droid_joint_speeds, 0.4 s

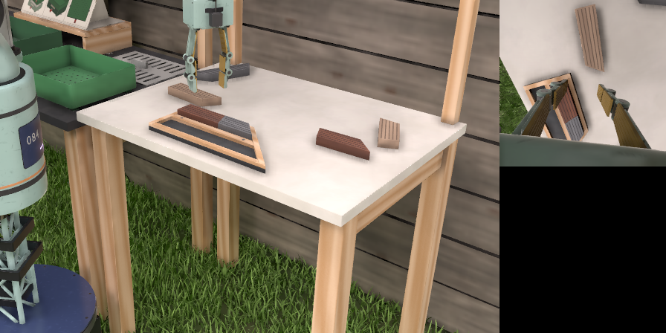R joints -26 33 128 -2 20 -98, 560 252 98, 0 -1 -100, 82 58 -1, 80. Torso joints 163. Base. Camera 899 -1517 726, -11 89 -45, 99 13 2

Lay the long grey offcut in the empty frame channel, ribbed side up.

[-0.33, 0.08, -0.24, -0.02, 0.13, 1.41, 0.54, 0.000, 0.000, 0.000, 0.000]
